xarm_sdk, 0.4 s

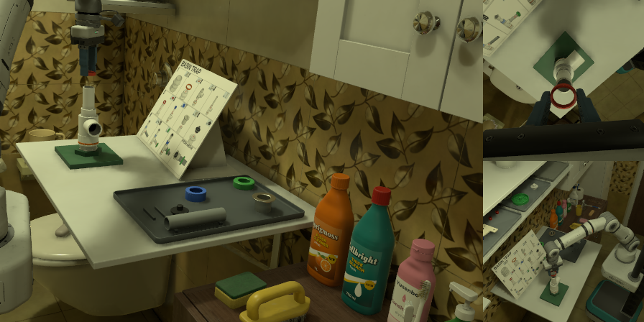R 338 566 254, 0 0 -100, -51 -86 0, 39. Base. Camera 158 -966 525, 38 87 -31, 93 -37 9
arm.set_servo_cartesian([337.8, 565.6, 253.9, 179.8, 0.0, -30.9])
arm.set_gripper_position(302)
base.move(0.0, 0.0, 0.0)

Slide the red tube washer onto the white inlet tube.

arm.set_servo_cartesian([338.6, 564.0, 233.5, 180.4, 0.2, -30.9])
arm.set_gripper_position(225)
base.move(0.1, 0.0, 0.0)
